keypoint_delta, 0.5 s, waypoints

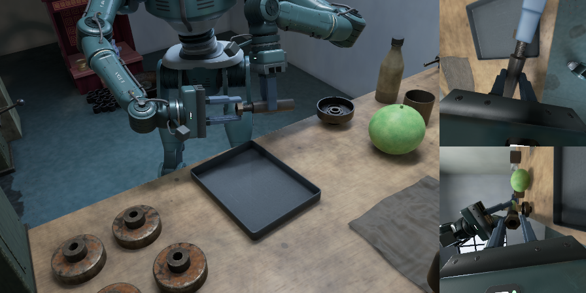R -1 450 735, 97 12 20, -7 97 -25, 31. L 77 454 753, 3 93 -37, -24 37 90, 27. Camera 1445, -5 60 80, 100 8 0

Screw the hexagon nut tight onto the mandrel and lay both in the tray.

R500499500507486476492519525 L498497500508491477496511526
